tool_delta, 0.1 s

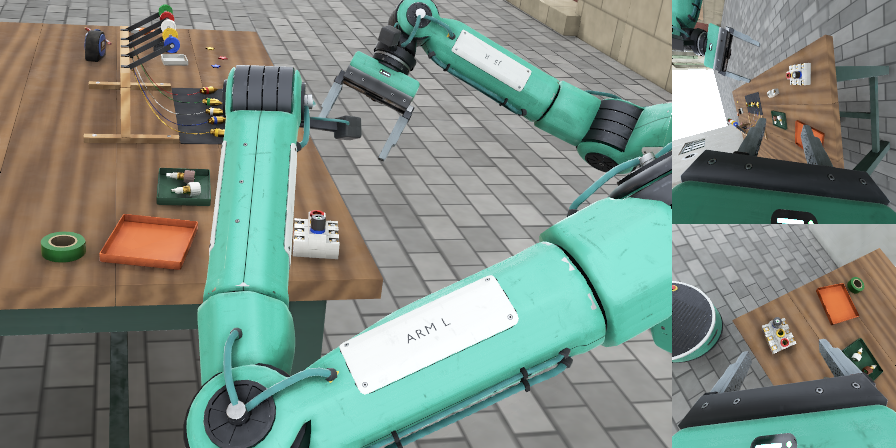R 71 489 1343, -39 79 -47, -92 -32 23, 100. L -39 425 1087, 4 59 81, -22 79 -57, 52. Camera 657, 4 43 90, 100 -9 0

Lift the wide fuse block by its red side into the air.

R491515548524487492500 L504482531493508534494
